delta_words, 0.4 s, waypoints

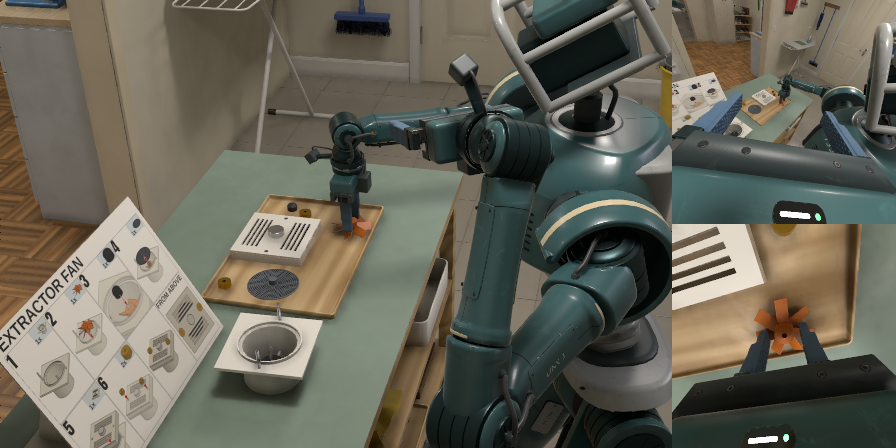R -21 1059 1712, 1 100 0, 30 -1 95, 42. L 106 530 1079, -28 27 92, 96 0 29, 110. Base. Camera 1091, -3 53 85, 100 5 0

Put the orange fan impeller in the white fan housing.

R right 0 close 41 B500500500
